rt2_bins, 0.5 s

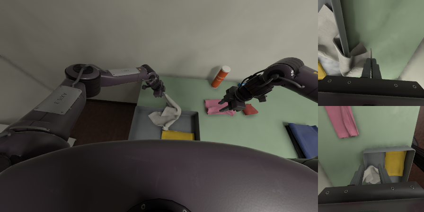R 394 -351 320, 8 14 -99, -99 11 -6, 36. L 578 -28 169, 16 -32 -93, 97 -12 21, 2. Base. Head 0 62. Camera 121 -3 846, 47 0 -88, 0 -100 0

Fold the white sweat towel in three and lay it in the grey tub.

0 128 128 128 128 128 128 171 134 152 108 133 125 129 255 128 128 128 128 128
